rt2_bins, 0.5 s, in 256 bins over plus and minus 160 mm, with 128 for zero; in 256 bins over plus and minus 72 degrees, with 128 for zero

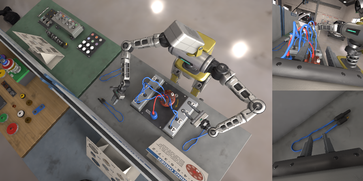R 626 -330 77, 77 -14 -62, -32 -93 -19, 30. L 363 200 295, -13 -99 5, -99 13 0, 51. Base. Camera 708 303 1539, -17 -34 -92, -64 75 -16

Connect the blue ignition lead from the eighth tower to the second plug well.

0 128 128 128 128 128 128 186 128 128 128 128 128 128 138 158 128 128
